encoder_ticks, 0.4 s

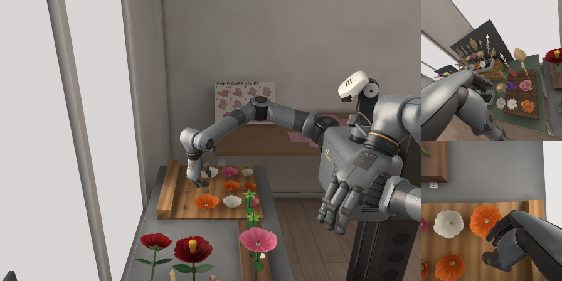R joints 89 57 -86 87 102 -90 0, 569 -221 130, -50 -52 -70, 47 52 -72, 21, tips 17 28 123, 25 65 125, 6 65 125, -13 40 67. L joints 106 136 -58 103 -84 107 -155, 299 478 472, 1 0 -100, -82 -58 -1, 96, tips 17 13 122, 29 -106 123, 6 -107 125, -18 -107 121. Torso joints 584. Base. Camera 594 1067 910, -3 -91 -42, -100 4 -1
3060,2692,1070,3040,3204,1029,2047,21,17,28,123,25,65,125,6,65,125,-13,40,67,3259,3591,1390,3225,1088,3263,287,96,17,13,122,29,-106,123,6,-107,125,-18,-107,121,584,0,0,2048

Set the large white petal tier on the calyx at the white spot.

3011,2745,1046,3020,3137,1070,1797,21,17,28,123,25,64,125,6,66,125,-13,40,67,3259,3594,1387,3229,1089,3260,288,96,17,13,122,29,-106,123,6,-107,125,-18,-107,121,586,0,0,2048
